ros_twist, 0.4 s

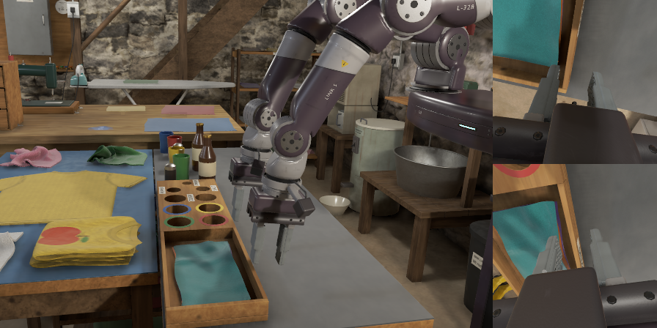R 547 -89 95, 12 3 -99, -99 -1 -12, 37. L 546 101 95, 12 -2 -99, -99 0 -12, 37. Base. Camera 750 828 486, -20 -94 -28, -98 20 3

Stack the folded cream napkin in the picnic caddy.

right_twist: {linear: {x: -0.089, y: 0.000, z: 0.019}, angular: {x: -0.05, y: 0.25, z: 0.00}}
right_gripper: {position: 0.037}
left_twist: {linear: {x: -0.091, y: -0.001, z: 0.019}, angular: {x: 0.05, y: 0.26, z: 0.00}}
left_gripper: {position: 0.037}
cmd_vel: {linear: {x: 0.000, y: 0.000}, angular: {z: 0.000}}
